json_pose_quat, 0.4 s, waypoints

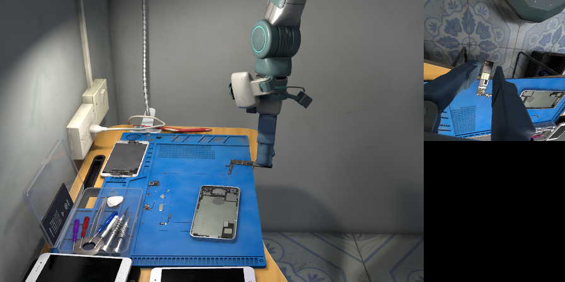R 294 434 26, -18 4 -98, -97 18 18, 27. Camera -560 527 527, 88 2 -47, 2 -100 1
{"arm": {"position": [0.294, 0.434, 0.026], "rotation": [0.057, 0.637, -0.765, -0.072], "gripper": 0.027}}

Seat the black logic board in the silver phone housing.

{"arm": {"position": [0.294, 0.434, 0.007], "rotation": [0.061, 0.640, -0.762, -0.075]}}
